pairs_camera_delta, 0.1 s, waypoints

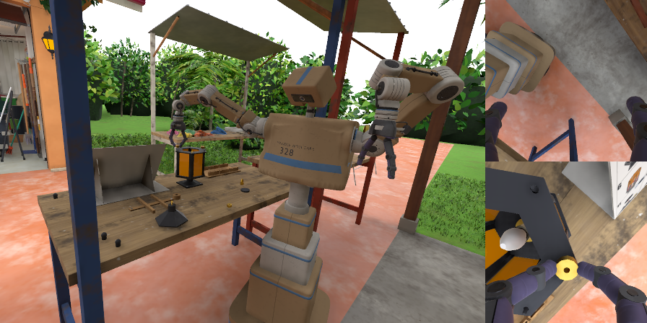R -397 -101 1412, -9 97 24, -99 -11 11, 19, tips 0 -17 145, 0 18 146. L 414 17 726, -9 97 24, 12 25 -96, 126, tips 0 75 146, 0 -74 147. Base. Camera 515, 9 -97 -24

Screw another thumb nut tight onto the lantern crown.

R: position x=+0 y=+0 z=-1 rotation rx=-1.6 ry=+17.9 rz=+4.4 grip=-15 thumb thumb_x=+0 thumb_y=+11 thumb_z=-4 index index_x=+0 index_y=-18 index_z=-7 | L: position x=+1 y=+0 z=+0 rotation rx=+0.2 ry=+0.3 rz=-0.3 thumb thumb_x=+0 thumb_y=+1 thumb_z=+0 | base forward=+0 left=+0 turn_left=+0.1
